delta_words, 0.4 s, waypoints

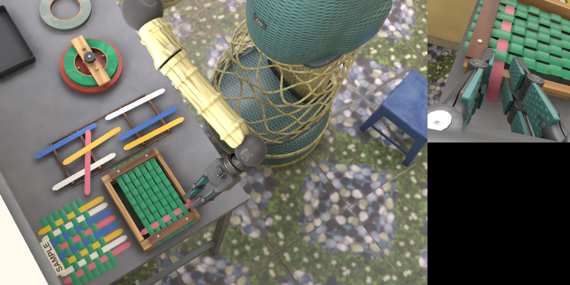R 58 1625 513, -61 69 -39, -53 1 85, 22. Base. Camera 1684, 6 92 39, 100 -7 0

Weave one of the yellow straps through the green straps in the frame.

R up 16 away 6 tipaway 0 open 9 B500500500
